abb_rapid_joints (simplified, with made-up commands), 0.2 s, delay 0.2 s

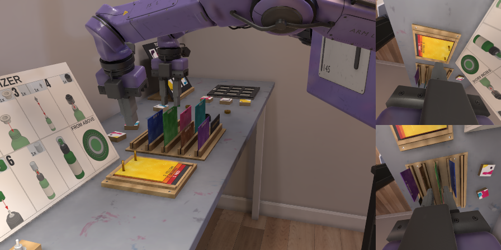R joints 108 60 70 107 -52 -100 11, 489 -264 1005, 0 1 -100, 91 -42 0, 27. L joints 109 -3 52 47 -6 -88 125, 594 -35 1028, -13 -27 -96, 91 -42 0, 0. Torso joints 791. Base. Camera 553 752 1273, -11 -94 -32, -99 11 -1
T_ROB_R: MoveAbsJ [107.7,59.7,70.4,107.2,-51.5,-100.1,11.3], v10, fine, tool0;
T_ROB_R: g_MoveTo 27.1;
T_ROB_L: MoveAbsJ [108.9,-2.6,51.8,47.5,-5.6,-88.0,125.1], v10, fine, tool0;
T_ROB_L: g_MoveTo 0.0;
Set_torso [790.8];
Set_base [0.0,0.0,0.0];

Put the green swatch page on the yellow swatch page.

T_ROB_R: MoveAbsJ [103.9,59.7,70.2,107.2,-56.1,-96.2,10.0], v80, fine, tool0;
T_ROB_L: MoveAbsJ [109.0,-2.6,51.8,47.7,-5.6,-87.9,125.1], v10, fine, tool0;
